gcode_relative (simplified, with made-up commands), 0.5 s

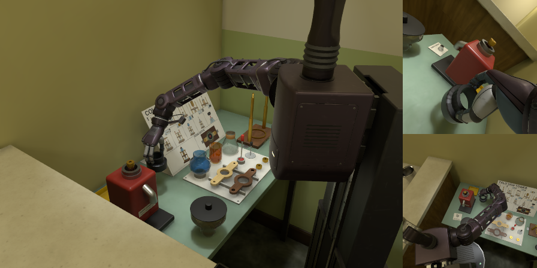R 483 -367 162, -1 0 -100, 46 89 0, 51, tips 13 7 104, 20 70 105, 5 71 105, -8 36 47, -18 35 42. Base. Camera 241 658 860, 6 -86 -50, -100 -7 0

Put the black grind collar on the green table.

G91 G1 X-0.8 Y-0.4 Z-89.6 A0.0 B0.0 C-15.0 S36.2
